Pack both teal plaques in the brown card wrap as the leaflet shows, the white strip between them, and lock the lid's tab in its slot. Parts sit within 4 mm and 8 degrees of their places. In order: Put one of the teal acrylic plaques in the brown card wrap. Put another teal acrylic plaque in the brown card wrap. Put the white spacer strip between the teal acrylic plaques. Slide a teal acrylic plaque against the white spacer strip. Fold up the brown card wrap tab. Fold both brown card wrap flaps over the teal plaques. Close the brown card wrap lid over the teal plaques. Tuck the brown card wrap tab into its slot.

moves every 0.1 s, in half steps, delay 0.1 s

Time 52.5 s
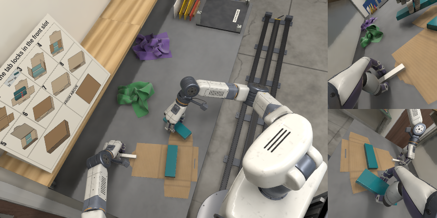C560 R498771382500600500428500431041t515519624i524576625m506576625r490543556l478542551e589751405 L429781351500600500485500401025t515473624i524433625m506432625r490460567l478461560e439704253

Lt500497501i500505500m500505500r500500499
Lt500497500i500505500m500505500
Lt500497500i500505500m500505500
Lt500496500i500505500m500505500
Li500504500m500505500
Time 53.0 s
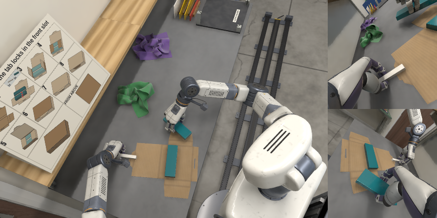C560 R497771382500600500428500431041t515519624i524576625m506576625r490543556l478542551e588751405 L429781351500600500485500401013t515469624i524441626m506440625r490460566l478461560e439704253

Lt500494498i499503499m500503499l500500499
Lt502479492i498510496m499509495r500500498l501500497
Lt504467484i497515493m499514492r500500497
Lt504469485i497515493m499514492r500500497l501499497
Lt504469485i497517493m499516492r500500497l501500497
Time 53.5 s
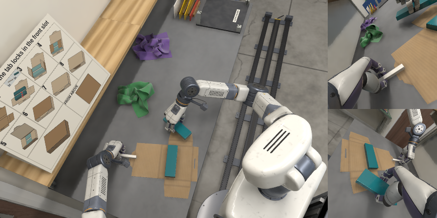C560 R497771382500600500428500431041t515519624i524576625m506576625r490543556l478542551e588751405 L429781351500600500485500401005t515463622i523443625m507443624r490460563l479461557e439704253

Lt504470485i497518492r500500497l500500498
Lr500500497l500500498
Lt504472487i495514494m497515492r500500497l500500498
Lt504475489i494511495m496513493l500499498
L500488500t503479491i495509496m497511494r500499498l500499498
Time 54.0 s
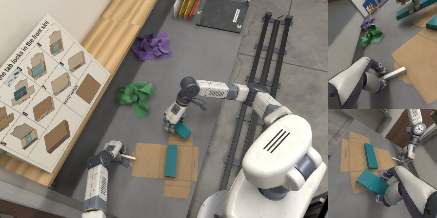C560 R497771382500600500428500431041t515519624i524576625m506576625r490543556l478542551e588751405 L429781351500600500485500401004t515463623i524444625m507443624r490460559l479460553e439704253

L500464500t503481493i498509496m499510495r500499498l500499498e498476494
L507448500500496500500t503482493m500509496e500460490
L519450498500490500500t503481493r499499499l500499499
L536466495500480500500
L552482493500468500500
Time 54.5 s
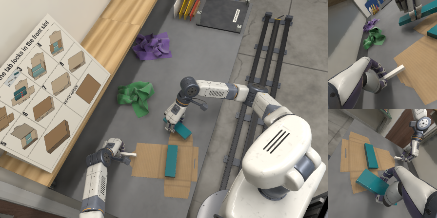C560 R497771382500600500428500431041t515519624i524576625m506576625r490543556l478542551e588751406 L431773351500600500489500401005t515464623i524444625m506444624r490459557l478459551e439698252

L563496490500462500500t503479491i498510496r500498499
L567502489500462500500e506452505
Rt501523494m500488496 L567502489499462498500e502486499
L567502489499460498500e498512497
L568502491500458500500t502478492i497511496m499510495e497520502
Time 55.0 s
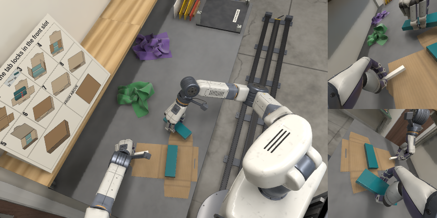C560 R497771382500600500428500431041t515519624i524576625m506575625r490543556l478542551e588751405 L447772348500600499521499402005t516464623i524444625m506443624r490457556l478458551e440687251

Ri499489498 L571502491501456502500e497526512
L572502493503456500500e498526524
Rt501524494 L572502493502456499500t502480492
L571504491500456500500t502482493m501509496
L573504490500456500500t501483493i499511496m501508496
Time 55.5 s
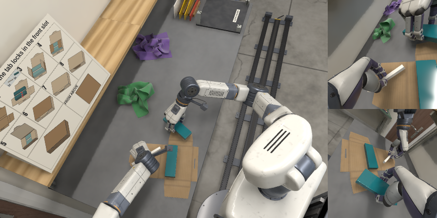C560 R497771382500600500428500431041t515519624i524576625m506576625r490543556l478542551e588751405 L463772346500600500551500414005t516463624i523443625m505443624r490457556l478458551e440692255

L573502490500456500500t501484493i499510496
L573502490500456500500t501484494m499507496e514518578
Re501500502 L570504490499458498500m499508496e520516583
L572504488499458498500t501481492e524516585
L572506488497458500500t502479492i498510496m499509496e530516590
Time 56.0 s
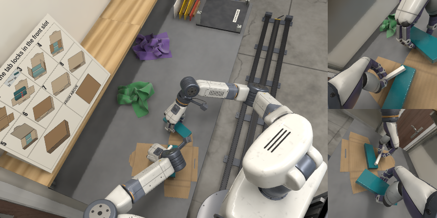C560 R497771382500600500428500431041t515519624i524576625m506576625r490543556l478542551e589751405 L481774343500600501580500440006t515464623i523444625m506443624r490457556l478458551e443698274

L571502491498458501500t502478491i498512495m499510495e540516595
L573504490498458501500t502477491m499511495e542524591
L574504489500456500500
L573502490500456500500
L571502491499456498500t502479492i498511496m500510496e556534578
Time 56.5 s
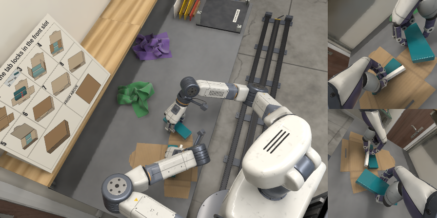C560 R497771382500600500428500431041t515519624i524576625m506576625r490543556l478542551e588751406 L497774341500600501595500468005t515464624i524444625m505444624r490457556l478458551e451703291

L564502492497462500500e553510570
L541500494498476501500t501481493m500509496e539494548
L518502497t501482494i498510497
Lt501484494i498508497m500508496
Lt501485494m500507496
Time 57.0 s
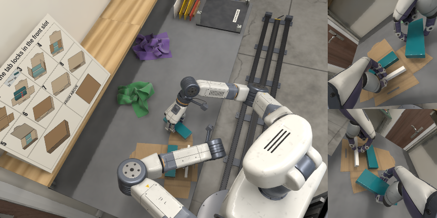C560 R497771382500600500428500431041t515519624i524576625m506576625r490543556l478542551e588751406 L507774340499600500599501489006t515465624i524444625m506444625r490457556l478458551e461706304

Lt500487495i498506497m500506497
hold
Re502496499 Lt501484494i499507497m499507497e499498498
R500500500e505492496 L498502501502500499500t502480493i498509497m499508496e499496498
Re506486495 Lt502478492i498510497m499510496e500492500
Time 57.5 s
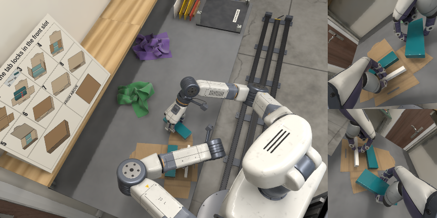C560 R497771382500600500427500431041t515519624i524576625m506576625r490543556l478542551e589750405 L507774340500600500599500488006t515465624i524444625m507443625r490457556l478458551e460706304

Rt502523494e506484495 Li498510496m499510495e503490500
Re508480494 Lt502481493e504488502
Re508478491 Lt501483493i498509496m499509495e504486502
R500500500e510474490 Lt501484494i498508497m499508496e504482502
Re510470490 Le507482502
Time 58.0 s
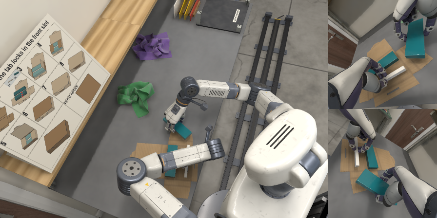C560 R497771382500600500428500431041t515519624i524576625m506576625r490543556l478542551e590746404 L507775340500600500599500488006t515465624i523444625m506444625r490457556l478458551e461703304

Re510468490 Lt501482494e507480502
Re509468488 Li499509497e507480502
Re509468488 Le507480502
Re509468488 Le508480501
Re506466488 Lt501484494i498508497m500507497e508480501
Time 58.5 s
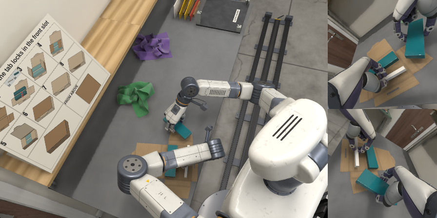C560 R497771382500600500428500431041t515519624i524576625m506575625r490543556l478542551e592738401 L507775340500600500599500488006t515465624i524444625m506444625r490457556l478458551e463698305

Re506466488 Lt501485495i498507497e508480501
Re506466488 Lt501486495e508480501
Re504466489 Lm499506497e508480501
Re503466488 Le510480500
Re503466488 Lt501485495m500507497e510478500
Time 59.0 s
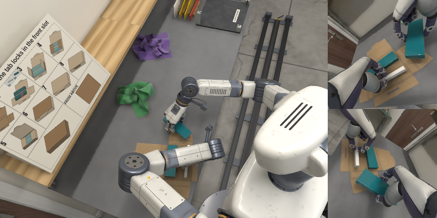C560 R497771382500600500428500431041t515519624i524576625m506575625r490543556l478542551e593732399 L507775340500600500599500488006t515465624i524444625m506443625r490457556l478458551e464694305

R500498500e502468489 L500498500t501484494i498508497e510480500
Re501474492 Lt501483494m500508496e507484500
R500498500e501480494 Lt501484494e506488501
Re499486496
hold
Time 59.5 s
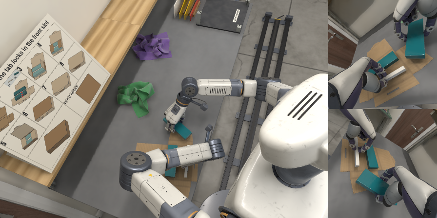C560 R497771382500600500428500431041t515519624i524576625m506575625r490543556l478542551e593724396 L507775340500600500599500488006t515465624i523444625m507443625r490457556l478458551e467690305

hold
Lt502483494i499509497
hold
hold
L500510500500496500500e502522489
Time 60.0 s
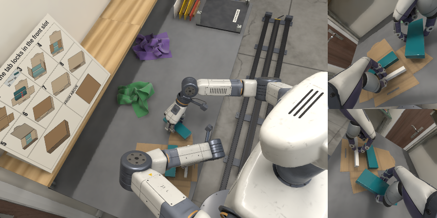C560 R497771382500600500428500431041t515519624i524576625m506575625r490543556l478542551e593724396 L507775340500600500599500488006t515465624i524444625m507443625r490457556l478458551e467689305

L499524498500494500500e504542479
L500530497500494500500e505548476
L499524498t501488496i499506498m499506498e504536482
L500514500t500496499i500502499m500502499
Lt500501500i500499500m500499500
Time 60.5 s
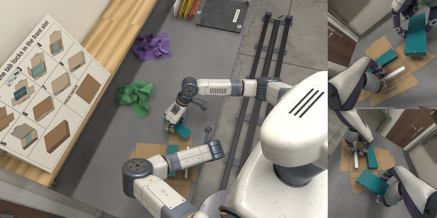C560 R497771382500600500428500431041t515519624i524576625m506575625r490543556l478542551e593724396 L507780340500600500600500492007t515466624i524444625m506443625r490457556l478458551e467697301

Lt500503500i500497500m500497500
Lt500504500i500495500m500495500
Lt500505500i500492500m500493500r500502504l501502502
Lt500503500m500495500r500501504l501503503
Lt500501500i499497500r500502507l500501504
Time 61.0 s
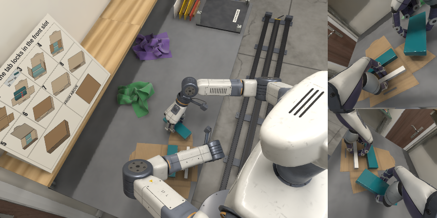C560 R497771382500600500428500431041t515519624i524576625m506575625r490543556l478542551e593724396 L507780340500600500600500492021t515472624i524436625m507436625r490459559l479460553e467698301

Ll500501503
R500498500 Lr500500503
Lr500500502l500500502
Lr500500502l501500502
Lr500500502
Ll501500502
L500486500r500500501e496502495
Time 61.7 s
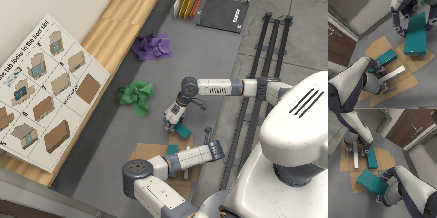C560 R497771382500600500428500431041t515519624i524576625m506575625r490543556l478542551e593724396 L507780340500600500600500492021t515472624i523435625m507435625r490459565l479461558e467698301

L500466500e489504486
L490452500499500498500l500500501e479496479
L474452502499500496500
R500498497 L446464505498500491500
R504500495500502500500 L419478509498500484500
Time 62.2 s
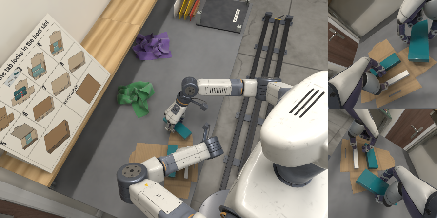C560 R497771382500600500428500431041t515519624i524576625m506575625r490543556l478542551e593724396 L504772340502600500600498491021t515472624i523435625m507435625r490460566l479461560e464697298

R514500482500512500500 L397492510497502480500
R528500464500524500500 L385496514499502478500e438454424
R543500445500534500500 L382498514500502477500e446456425
R552500436500540500500 L382498514500502477500e457464430
R555500431500542500500 L383500511497502477500e466472435
